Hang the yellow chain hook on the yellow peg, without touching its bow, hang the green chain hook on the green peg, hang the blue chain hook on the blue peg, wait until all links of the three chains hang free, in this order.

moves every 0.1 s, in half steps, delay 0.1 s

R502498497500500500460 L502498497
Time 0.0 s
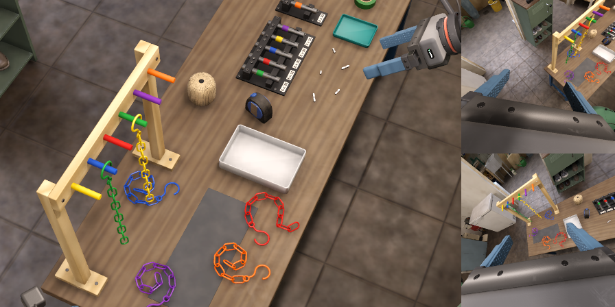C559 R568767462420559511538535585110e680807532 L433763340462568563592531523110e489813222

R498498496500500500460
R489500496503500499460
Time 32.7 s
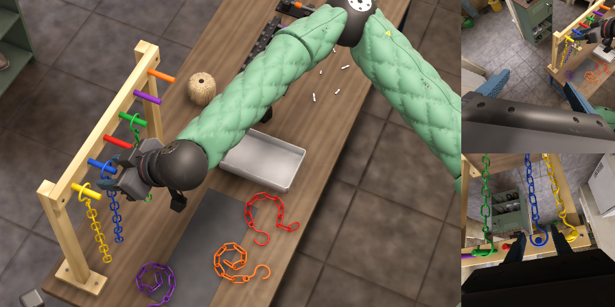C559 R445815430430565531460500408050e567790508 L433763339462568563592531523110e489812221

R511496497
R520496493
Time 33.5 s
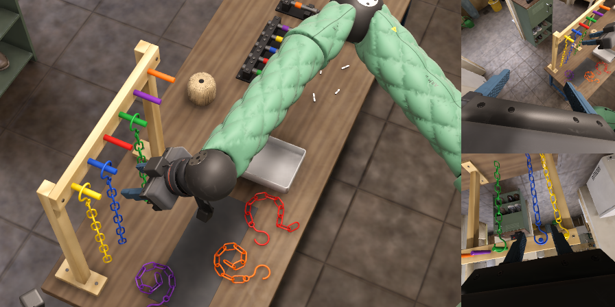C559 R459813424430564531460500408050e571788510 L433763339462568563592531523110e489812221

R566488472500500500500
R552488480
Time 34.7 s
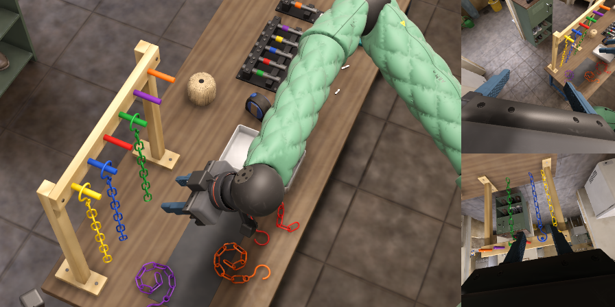C559 R477810416430564531460500408050e573784510 L433763339462568563592531523110e489812221

hold
hold
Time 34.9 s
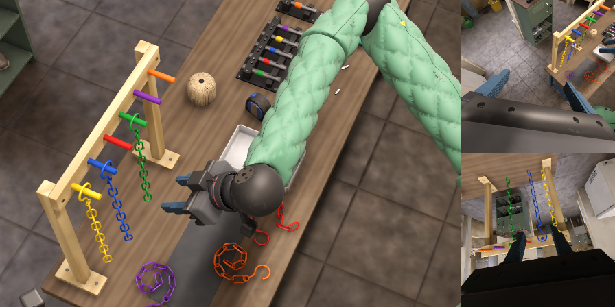C559 R477810416430564531460500408050e573784510 L433763339462568563592531523110e489812221

hold
hold
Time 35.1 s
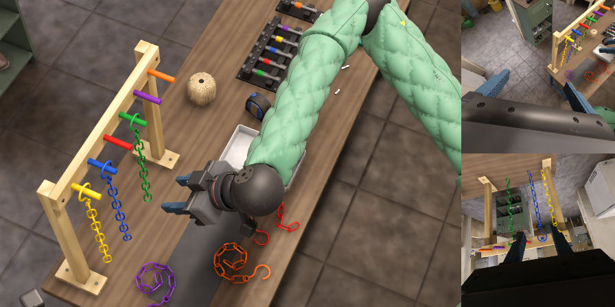C559 R477810416430564531460500408050e573784510 L433763339462568563592531523110e489812221

hold
hold
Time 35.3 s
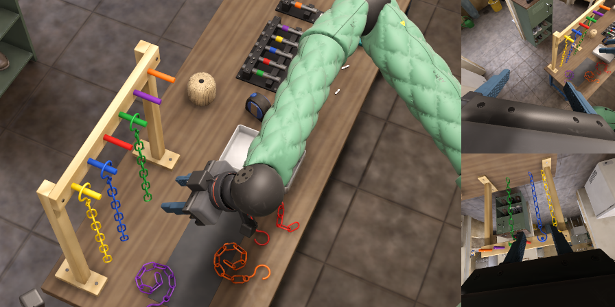C559 R477810416430564531460500408050e573784510 L433763339462568563592531523110e489812221

hold
hold
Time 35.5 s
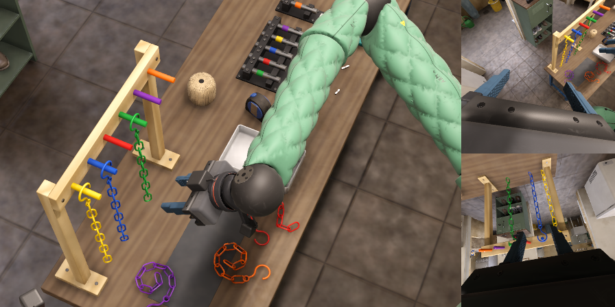C559 R477810416430564531460500408050e573784510 L433763339462568563592531523110e489812221

hold
hold
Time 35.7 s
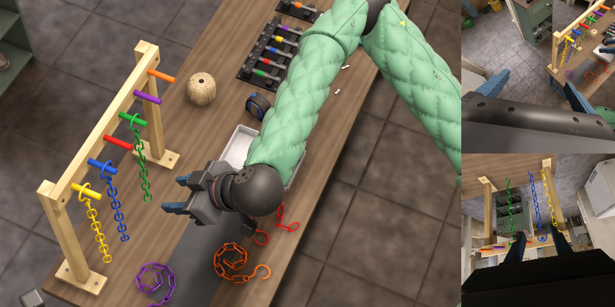C559 R477810416430564531460500408050e573784510 L433763339462568563592531523110e489812221

hold
hold
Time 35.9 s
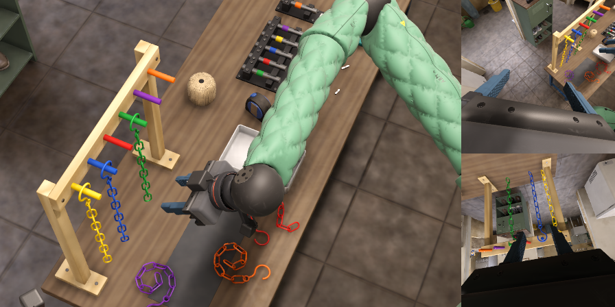C559 R477810416430564531460500408050e573784510 L433763339462568563592531523110e489812221

hold
hold
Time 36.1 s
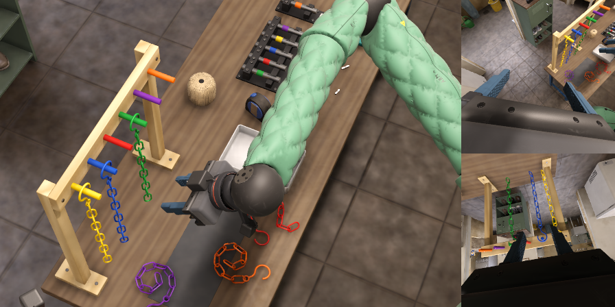C559 R477810416430564531460500408050e573784510 L433763339462568563592531523110e489812221

hold
hold
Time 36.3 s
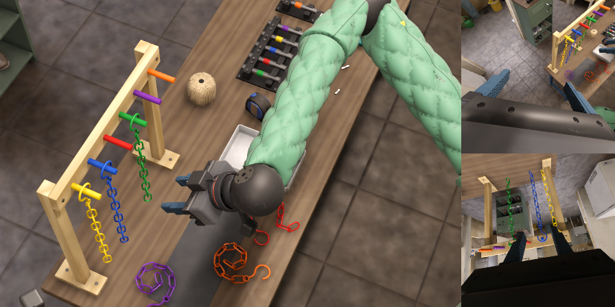C559 R477810416430564531460500408050e573784510 L433763339462568563592531523110e489812221

hold
hold
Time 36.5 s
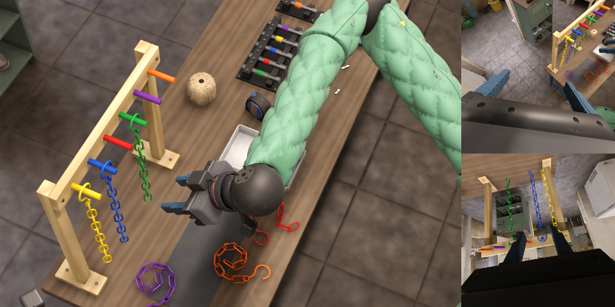C559 R477810416430564531460500408050e573784510 L433763339462568563592531523110e489812221

hold
hold
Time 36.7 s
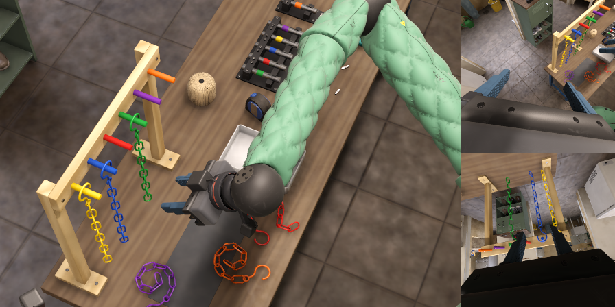C559 R477810416430564531460500408050e573784510 L433763339462568563592531523110e489812221

hold
hold
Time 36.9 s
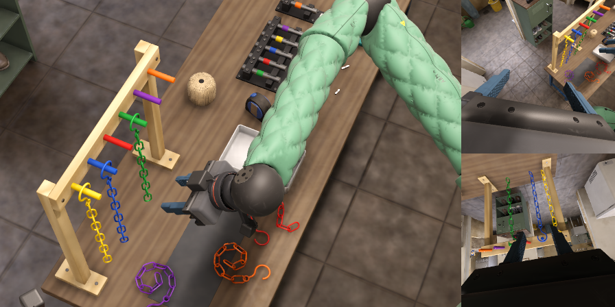C559 R477810416430564531460500408050e573784510 L433763339462568563592531523110e489812221

hold
hold
